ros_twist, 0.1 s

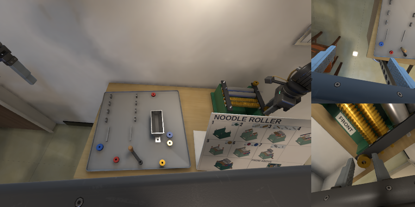R 414 -545 148, 0 0 -100, 82 -58 0, 37. L 420 400 396, 0 0 -100, -17 -98 0, 110. Base. Head -3 56. Camera 121 -4 672, 56 -3 -83, -5 -100 0

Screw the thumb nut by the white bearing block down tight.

right_twist: {linear: {x: 0.000, y: 0.000, z: 0.000}, angular: {x: 0.00, y: 0.00, z: 0.69}}
right_gripper: {position: 0.037}
left_twist: {linear: {x: 0.000, y: 0.000, z: 0.000}, angular: {x: 0.00, y: 0.00, z: 0.00}}
left_gripper: {position: 0.110}
cmd_vel: {linear: {x: 0.000, y: 0.000}, angular: {z: 0.00}}
head: {pan: 0.00, tilt: 0.00}
